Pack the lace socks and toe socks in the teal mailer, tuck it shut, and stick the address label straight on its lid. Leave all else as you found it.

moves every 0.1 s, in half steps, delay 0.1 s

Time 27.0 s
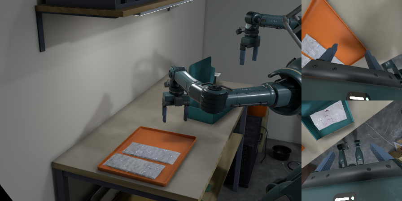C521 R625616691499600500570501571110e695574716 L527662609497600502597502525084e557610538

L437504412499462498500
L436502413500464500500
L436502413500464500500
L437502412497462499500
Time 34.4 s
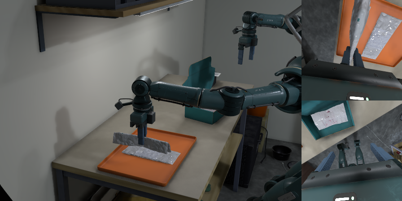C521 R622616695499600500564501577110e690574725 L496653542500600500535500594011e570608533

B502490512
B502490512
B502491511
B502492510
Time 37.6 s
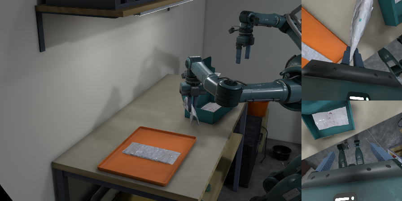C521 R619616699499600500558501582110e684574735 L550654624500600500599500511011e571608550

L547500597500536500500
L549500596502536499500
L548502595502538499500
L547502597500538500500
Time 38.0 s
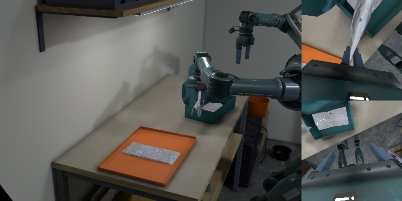C521 R619616699499600500558501582110e684574735 L560654646500600500598500482011e567606569

L547502597500538500500
L549500596502538499500
L547500593502536499500
L537500575502528499500
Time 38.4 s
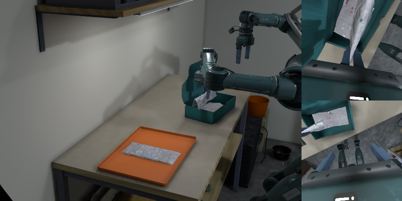C521 R619616699499600500558501582110e684574735 L571655667500600500589500455011e567606590

L529500557500522500500
L514500531501512502500
L504500509
L500500500502500499500
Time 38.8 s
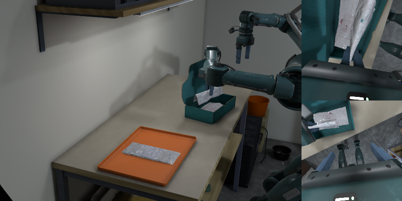C521 R619616699499600500558501582110e684574735 L576655677500600499582500443011e570606603

hold
hold
hold
hold
L513510523
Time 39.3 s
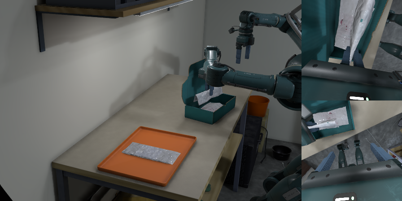C521 R619616699499600500558501582110e684574735 L576655677500600500582500443011e570606603

L525522546
L530540556501500502500
L526556552503500505500
L511570534506500508500e512524525
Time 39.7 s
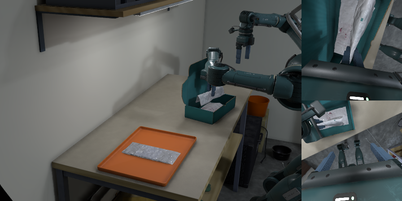C521 R620616699499600500558501582110e684574735 L580659685500600500582500443011e573609610

L499576516506500508500
L494564505504500505500
L496548502
L498524501
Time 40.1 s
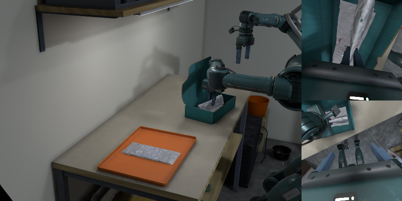C521 R619616699499600500558501582110e684574735 L581675690495600503582506443011e575615614

hold
hold
R492506512496512502460 L500500500501500502540
R485510525493526503460 L500500500501500502540
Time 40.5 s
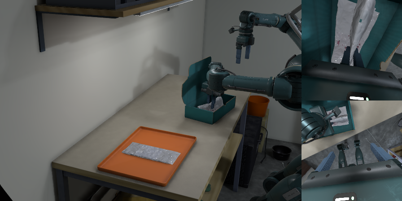C521 R619616699499600500558501582110e684574735 L581678690495600504582506443011e575616614

R481512531491532504460 L500502500500500500540
R481512531489534505460 L500502500500500500540
R479512532489536505460 L500502500500500500540
R480512533490534502460 L500500500500500500540
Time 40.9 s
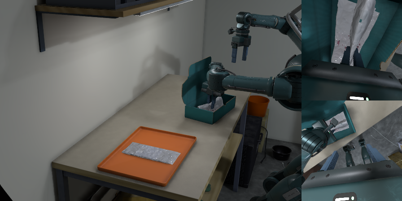C521 R616618705495600494574508566082e686577737 L581678690494600504582507443014e575616614

R480512533490534502467 L500500500500500500540
R479510532488534503500 L500496500500500500540
R479512532487534501500e507508506 L503474497500500500540
R481512531487534501500 L505450491500500500535
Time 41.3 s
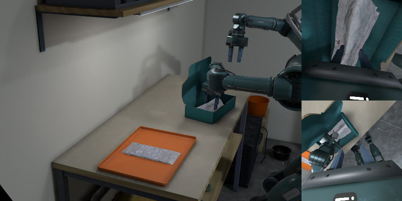C521 R611621712491599487589514544046e687580739 L581678690494600504582507443049e575616614

R481510531487534501500 L494438472
R480512533487534500500 L478436453
R479512532487534500500 L463438440
R479512532488534497500 L458444433
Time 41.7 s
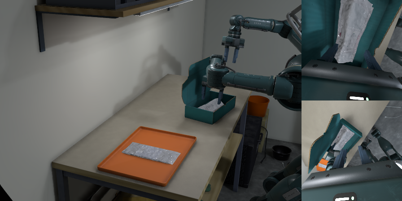C521 R607623719486597480597518517040e688583741 L579665684494600504582508443084e572610608

R479510532486532498500 L456444432501500497500
R479512532486532498500 L455442435506500493500
R479512532486534498500 L457438440512500488500
R479512532485534496500 L456436443517500484500
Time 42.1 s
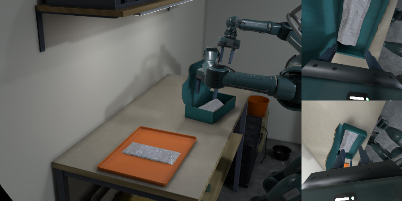C521 R603626726482595474598516490040e687586741 L570652670496600507582507443084e568605592

R481512531485532496500 L455434446518500483500
R479512532485532496500 L455436450518500483500
R480512533484532494500 L450444464518502483500
R480510533484530494500e485506496 L441456481518502481500
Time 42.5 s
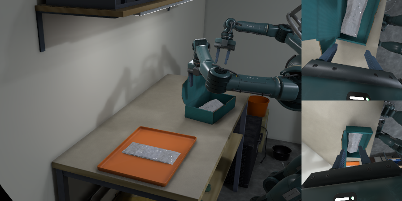C521 R598629733477592468593510464040e684589742 L560638658509598520583504444084e567604575

R483510530484528494500 L429476504518500481500
R485508525487524495500 L424488522518500483500
R491506513492514497500 L433498527516500486500
R495502504 L449500523511500491500
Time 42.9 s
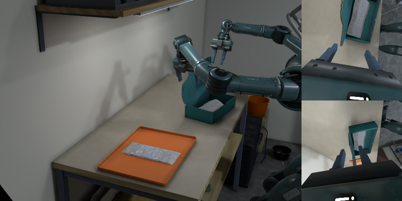C521 R595631740474589462583501445040e681591741 L546631657523591534582501443084e566605576

R500500500 L475502514506500495500
L494500505
hold
hold
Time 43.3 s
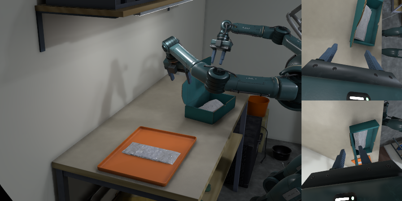C521 R594631740473588461582500443040e680591741 L539631660527588539582500443084e566605581

R496514495500500500484 L505516506498500501460
R492530488 L511534515500500500460
R488542484 L515544519500500500460
R488544484 L515544519500500500460
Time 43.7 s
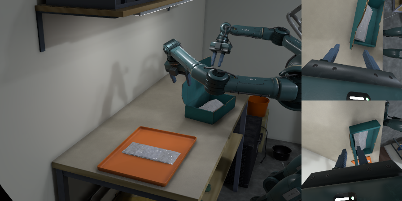C521 R593635739473588461582500443026e680593741 L540636663527588539582500443069e566607581

R491540484 L515540517500500500460
R492532488 L511534515
R494518492 L506518508
hold
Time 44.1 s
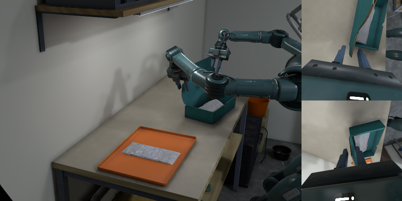C521 R591643736473588461582500443024e679596742 L543644666527588538582499443033e566611582

L500500500
hold
R501500502500500500476 L500500500500500500476
hold
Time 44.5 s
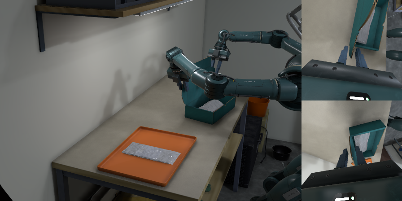C521 R591644736473588461582500443023e679596742 L543644666527588538582500443024e566612582

R500500500
hold
hold
hold
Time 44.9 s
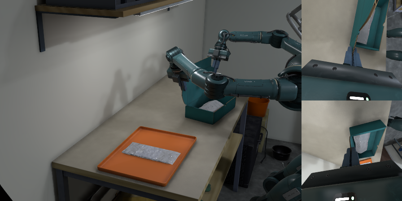C521 R591644736473588461582500443002e679596742 L543644666527588538582500443002e566612582

R500500500500502500500
R504500498500508500500 L504500498500492500500
R505500496500516500500 L505500497500484500500
R506500495500524500500 L509500496500476500500
R507500492500530500500 L509500496500470500500e500492467
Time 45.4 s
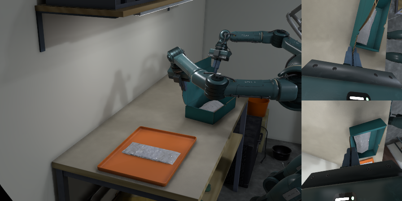C521 R591644735471588463578500438002e681596742 L544644666524588540585500448002e566612580

R507500492500532500500e531480505 L511500495500466500500
R507500490500534500500 L512500497499464498500
R507500490499538498500 L510500498499464498500
R508502490500538500500 L513500499500464500500
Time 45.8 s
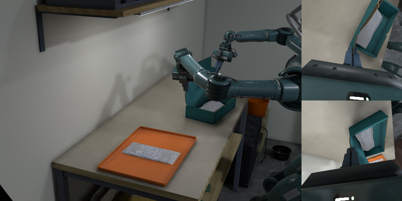C521 R593643734463588471561500421002e688592744 L546644665514588545596500471002e566610572

R506502489500536500500 L513500499500462500500
R506502489499536498500 L513500499500464500500
R504502489499536498500 L512500501499464498500
R504502489499538498500 L512500503499462498500
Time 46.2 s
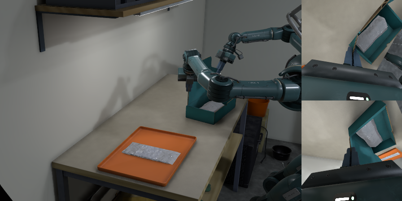C521 R594643731456588482537500407002e693588744 L548644664501588547600500498002e567609567

R501502488499538498500 L512500503500464500500
R501502488499536498500 L511500504500464500500
R500502487499536498500e492466484 L511500504499462498500
R501504488499536498500e487466482 L511500506499464498500
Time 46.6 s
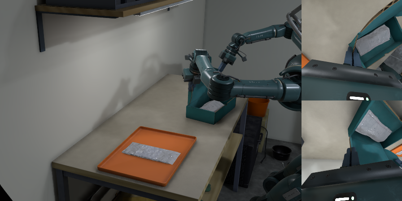C521 R595643729453588495510500400002e694583742 L551644665488588546597500526002e567607566

R500504487502536499500e488482488 L513502505500464500500
R500504487503538501500e487490491 L514502507501464502500
R500506487501536502500 L514502507502464504500
R500506487502536504500e480488490 L514502507503464503500
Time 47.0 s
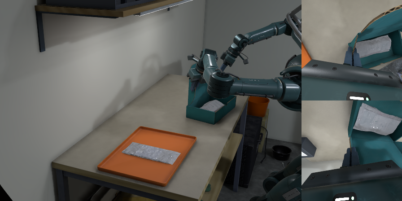C521 R595643726452587510482501402002e692577739 L554644665474587541586501552002e567605568

R501506484503536505500e476496491 L514504507503464503500
R501506484503536505500e475494489 L516504506506464504500
R503508483504534509500 L517506503508466507500
R505512482507532515500 L519508502511470510500
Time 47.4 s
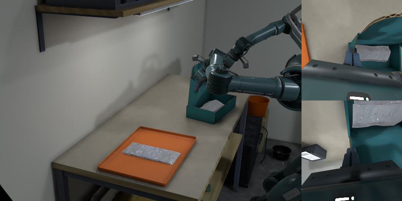C521 R595644723453585524456501410002e687575737 L557644666460585535568501573002e567604573

R510516482509526520500 L521512497516476517500
R514520483513518523500 L522516494520482519500
R517524485516510526500e485520505 L522522490520490524500
R518524487519504527500e485540516 L521524488521498526500
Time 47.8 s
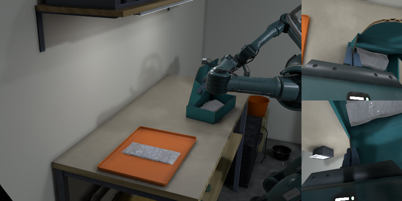C521 R597646719446574540439498421002e684573734 L561647666443574536552499585002e566606575

R516526488520502528500 L518526487519500527500
R515526489521500526500 L516526488519500527500
R514522491521494521500 L515524489515506524500e498522496
R512518497517490514500 L511522491509512520500e501482497
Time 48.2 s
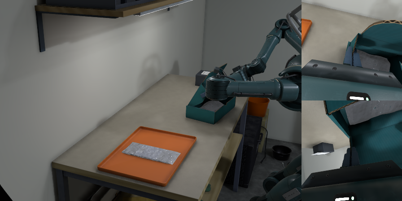C521 R601651716432553551438496421002e679582737 L565651663428553545552498586002e566612575

R507510501515488504500 L506514493500516513500e501456493
R504504505511486495500e516504510 L499508494494516505500e506452489
L498506496494510501500e502468490
hold
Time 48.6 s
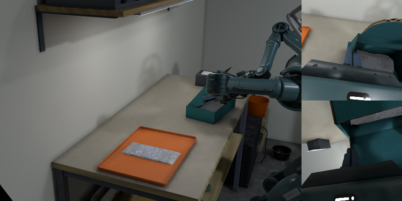C521 R604653716424543549446502416002e679586739 L566653661427543553559503580002e566606574

R498502501
R498502501501500497500
hold
hold
L500506500499502498540
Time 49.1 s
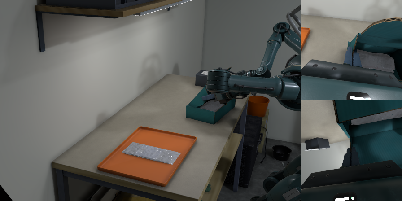C521 R604653716424543549447503415002e680586739 L566653661427543553560504580002e567604574

L500506500499502498540
L497502499499502498539
L497500499
hold
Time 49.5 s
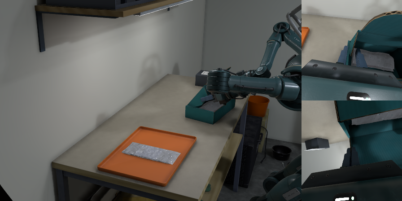C521 R603654716424544549448504415002e680586739 L566654661428544553561504579029e567604573

hold
hold
hold
L502500499499500498500
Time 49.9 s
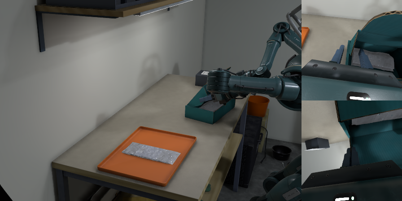C521 R603654716425544549447504415002e680586739 L566654661428544554561504579045e567604573

L515504489492500488500
L528508479485500478500
L533508472481500473500
L527506463477502473500
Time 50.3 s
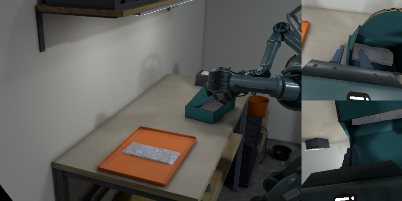C521 R603654716425544549447504415002e680585739 L570655658434556550561503579045e567603571

L506500451473510484500e513470448
L479492441472518496500e520472420
L468480451472524502500
L465466468472526502500
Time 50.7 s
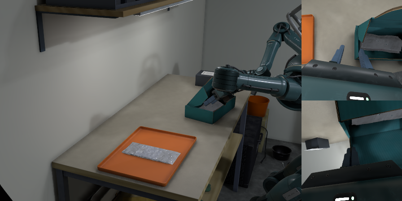C521 R603654716425544549447504415002e680586739 L570654647444571542569512571045e570597560

L465450490470526501500
L464438508471526500500
L465434514473528499500
L465434516473528499500e509460516
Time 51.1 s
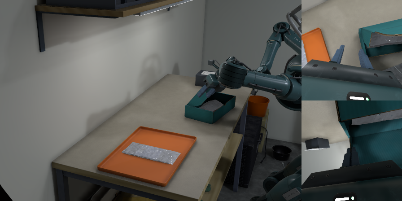C521 R603654716425544549447504415002e680586739 L562643645451579537581526552045e574591552

L472438520473528499500e506460528
L479444525475530498500e503464536
L488452536477530497500e498468549
L498460547478530499500
